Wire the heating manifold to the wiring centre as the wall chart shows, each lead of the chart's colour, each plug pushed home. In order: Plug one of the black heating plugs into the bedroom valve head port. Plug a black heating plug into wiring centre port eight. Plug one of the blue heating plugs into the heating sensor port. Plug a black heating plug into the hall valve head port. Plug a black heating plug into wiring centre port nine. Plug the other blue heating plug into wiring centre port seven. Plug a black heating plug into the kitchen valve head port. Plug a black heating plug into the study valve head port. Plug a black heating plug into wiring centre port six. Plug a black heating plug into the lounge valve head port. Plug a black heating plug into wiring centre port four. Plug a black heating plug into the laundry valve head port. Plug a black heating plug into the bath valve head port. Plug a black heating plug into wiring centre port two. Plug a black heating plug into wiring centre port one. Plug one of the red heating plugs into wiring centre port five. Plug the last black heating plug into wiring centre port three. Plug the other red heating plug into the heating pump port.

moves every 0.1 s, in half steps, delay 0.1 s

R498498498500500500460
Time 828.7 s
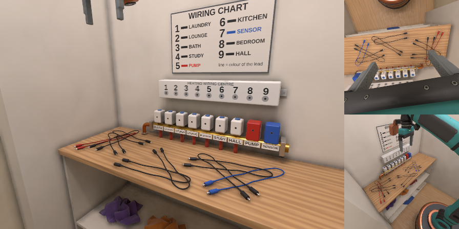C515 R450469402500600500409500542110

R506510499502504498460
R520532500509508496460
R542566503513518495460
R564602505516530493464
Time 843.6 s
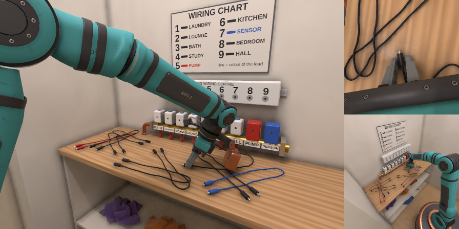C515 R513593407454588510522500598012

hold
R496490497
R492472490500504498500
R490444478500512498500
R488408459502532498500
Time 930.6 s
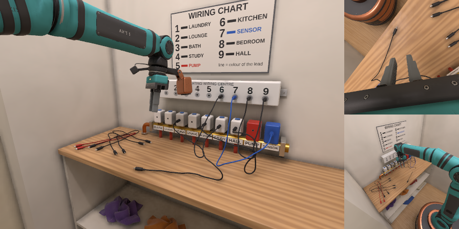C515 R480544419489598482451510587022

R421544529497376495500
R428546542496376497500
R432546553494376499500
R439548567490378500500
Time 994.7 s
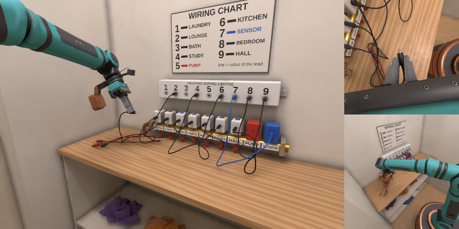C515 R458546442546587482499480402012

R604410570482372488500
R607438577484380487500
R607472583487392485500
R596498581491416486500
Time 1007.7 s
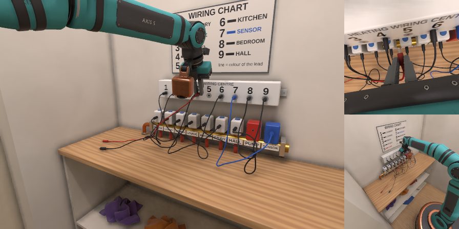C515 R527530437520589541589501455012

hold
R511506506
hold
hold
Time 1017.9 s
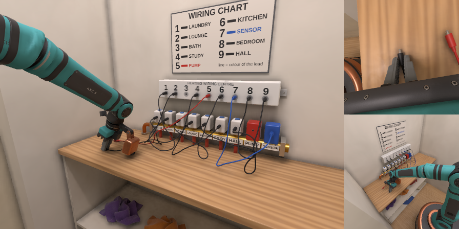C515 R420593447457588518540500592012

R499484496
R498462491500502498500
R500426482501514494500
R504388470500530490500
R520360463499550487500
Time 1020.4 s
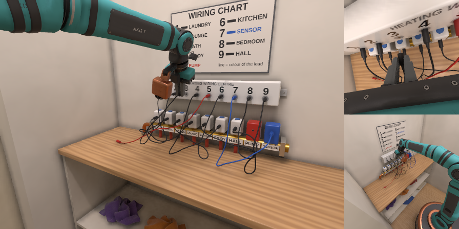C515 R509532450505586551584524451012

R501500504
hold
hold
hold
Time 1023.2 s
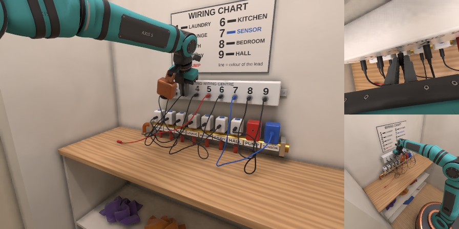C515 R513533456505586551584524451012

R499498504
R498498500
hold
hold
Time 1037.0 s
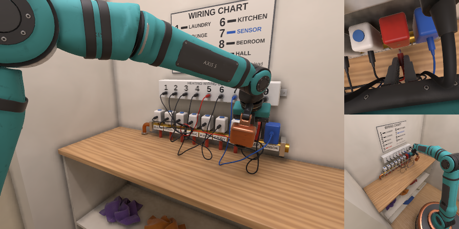C515 R573564413524588541586500449011

R506498511
R506496511
R506496511502500498500
R506496511
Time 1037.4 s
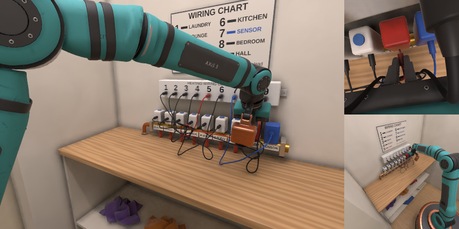C515 R574565415524588540586500449011

R505496513
R505496513
R507496516
hold
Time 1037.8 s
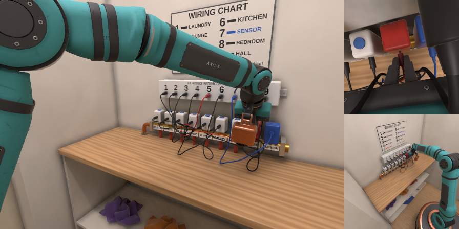C515 R575564416524588541586500449011

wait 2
R500496502
hold
R498496502
hold
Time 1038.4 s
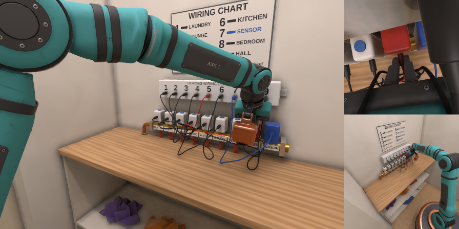C515 R575564417524588541586500449011

hold
R498496500500500500500
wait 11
R498496500500500500511
hold
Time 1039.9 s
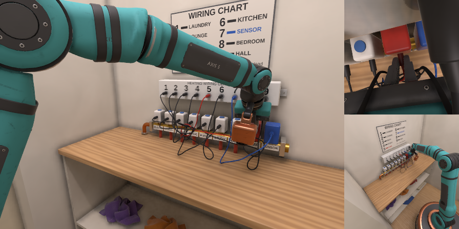C515 R575564417524588540586500449011

hold
hold
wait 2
R486486481500498498500
R474472458
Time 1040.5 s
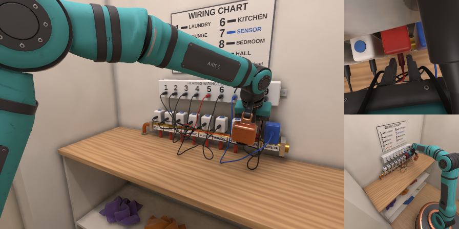C515 R575564417524588540586500449022

R456444426502494498500
R441418398502490500500
R432396382500484500500
R428382375500480500500
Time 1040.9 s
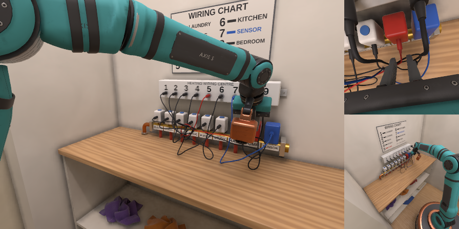C515 R569557407523588542587500452022

R429370377500476500500
R430362382500472500500
R435354391498470500500
R439346400498468500500
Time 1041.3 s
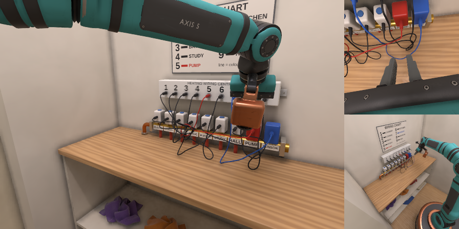C515 R559538389518588545593500463022

R442340406498468502500
R444336413498468502500
R449342422498470502500
R453356431498472502500
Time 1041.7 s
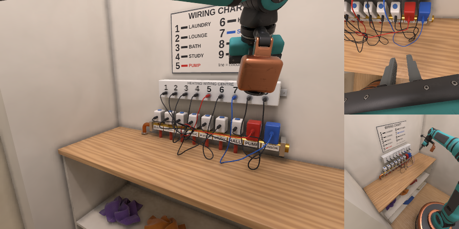C515 R550515375511588546598500478022

R463382443500478502500
R470410455500484500500
R479444471
R487468485
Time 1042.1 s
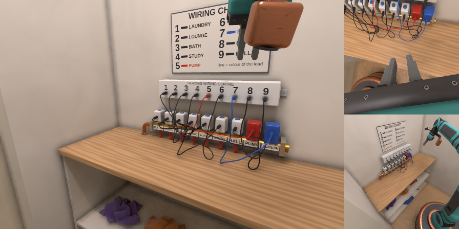C515 R545497366505588547599500489022

hold
R496494497
hold
hold
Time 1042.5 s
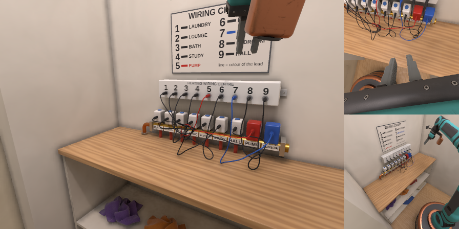C515 R544495365505588547600500490022

hold
hold
hold
hold
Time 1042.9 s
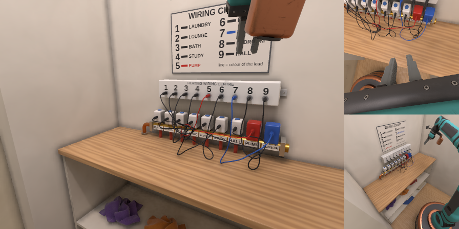C515 R544495365505588547600500490022

hold
hold
hold
hold
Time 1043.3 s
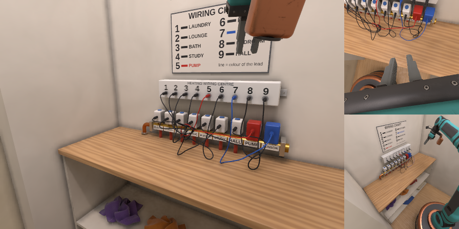C515 R544495365505588547600500490022

done
